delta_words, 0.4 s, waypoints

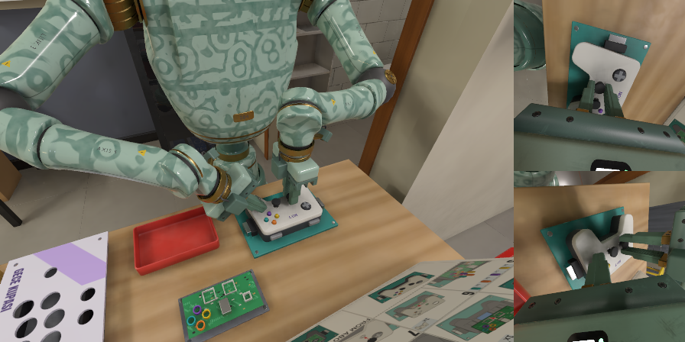R 1 421 372, 63 73 26, 67 -68 29, 0. L 72 415 400, 0 100 0, 39 0 -92, 18. Base. Camera 1302, -1 65 76, 100 2 0

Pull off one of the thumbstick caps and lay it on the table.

R down 4 tipaway 0 open 1 L right 1 up 5 near 1 tipaway 0 close 18 B500500500
